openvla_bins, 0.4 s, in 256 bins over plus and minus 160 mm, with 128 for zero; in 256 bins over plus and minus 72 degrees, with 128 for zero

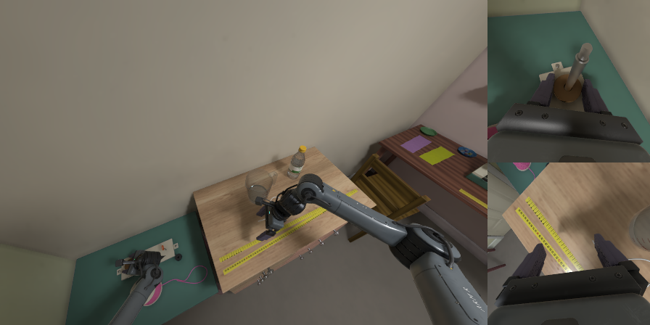R 70 263 679, -46 63 63, 6 -69 73, 94. L -562 499 799, -77 38 50, 4 -76 64, 54. Base. Camera 978, 0 -65 -76

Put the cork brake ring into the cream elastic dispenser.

128 128 128 128 128 128 255 128 134 135 128 128 128 181 128 128 128
